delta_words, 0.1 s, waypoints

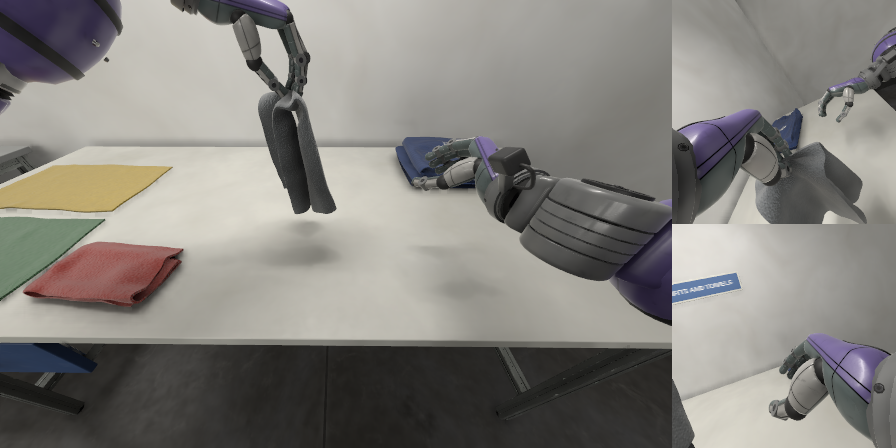R 156 177 354, -55 51 66, 56 -36 74, 43, tips 15 18 124, 21 76 125, 4 76 125, -12 77 122. L -73 65 401, 26 96 11, -88 28 -38, 5, tips 13 -39 123, 21 -58 125, 4 -59 125, -12 -54 122. Base. Head 0 40. Camera 1170, 0 64 76, 100 0 0

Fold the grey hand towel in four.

R left 13 up 3 tipnear 1 cw 4 tipleft 7 close 1t500500500i500500500m500500500r500499500 L right 4 up 10 away 20 ccw 1 close 5t504484494i499510496m500503498r500500500 B500500500 E497500
